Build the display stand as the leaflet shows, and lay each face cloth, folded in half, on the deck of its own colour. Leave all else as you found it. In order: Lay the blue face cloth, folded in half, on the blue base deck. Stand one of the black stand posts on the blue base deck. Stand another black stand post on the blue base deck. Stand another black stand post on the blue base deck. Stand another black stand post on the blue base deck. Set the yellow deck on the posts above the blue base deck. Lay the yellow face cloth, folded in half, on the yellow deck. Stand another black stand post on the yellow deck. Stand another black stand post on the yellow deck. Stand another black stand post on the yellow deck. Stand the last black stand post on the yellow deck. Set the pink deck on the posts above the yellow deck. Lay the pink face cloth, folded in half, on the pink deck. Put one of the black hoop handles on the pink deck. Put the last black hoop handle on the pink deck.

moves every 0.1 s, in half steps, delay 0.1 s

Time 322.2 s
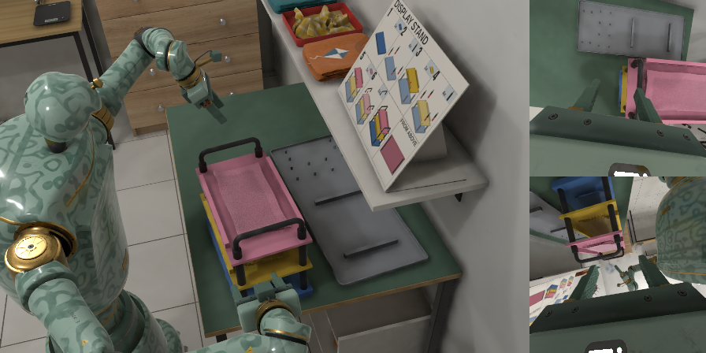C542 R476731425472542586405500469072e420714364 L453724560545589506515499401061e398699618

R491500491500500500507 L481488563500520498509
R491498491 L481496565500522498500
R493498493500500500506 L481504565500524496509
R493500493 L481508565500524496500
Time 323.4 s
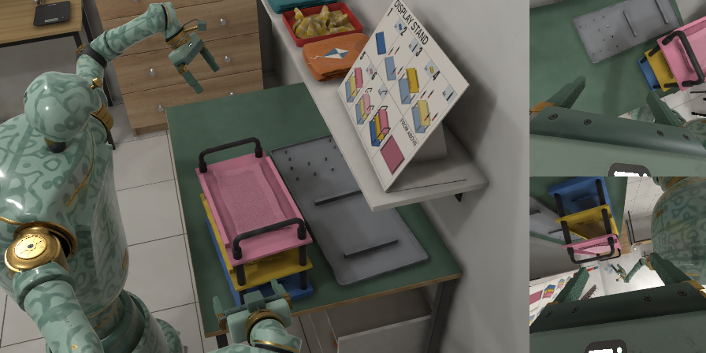C542 R471731420471542586405500468109e416713361 L441724601549585481466498406109e352712623

R498500498 L495502513500506500500
L499502506
hold
hold
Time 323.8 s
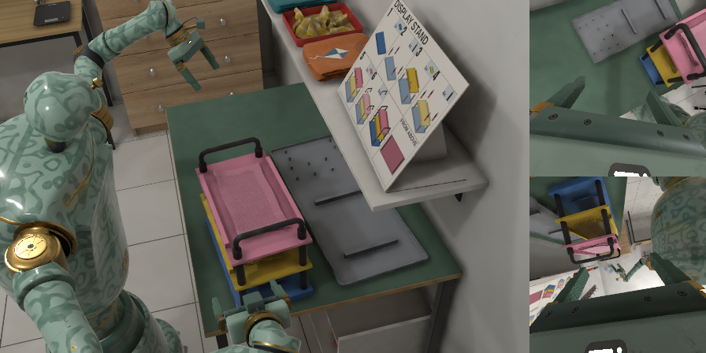C542 R471731419471542586405500468109e415713361 L440725605548585479461499408109e350713623

hold
hold
hold
hold
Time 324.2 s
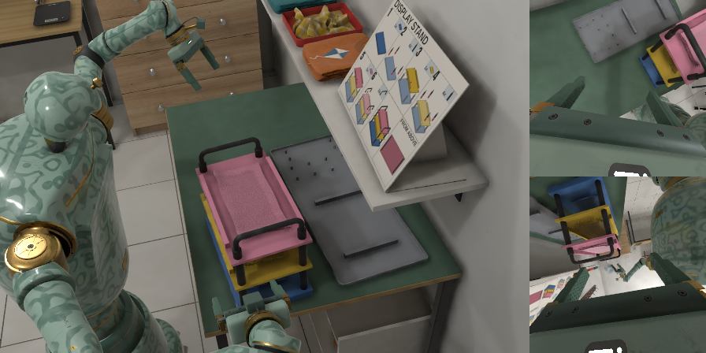C542 R471731419471542586405500468109e415713361 L441725605549585479461499408109e350713623

hold
hold
hold
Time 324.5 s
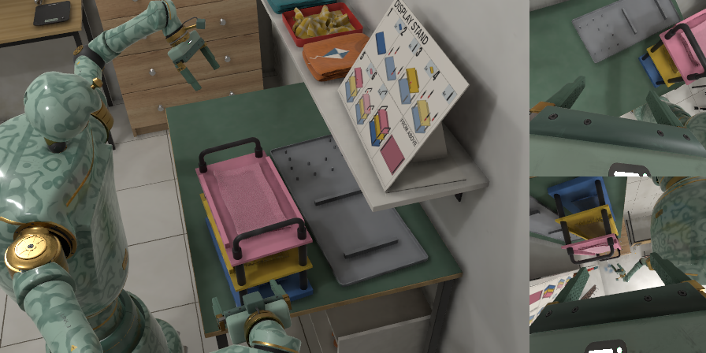C542 R471731419471542586405500468109e415713361 L441725605548585479461499408109e351713623

hold
L498498500
done
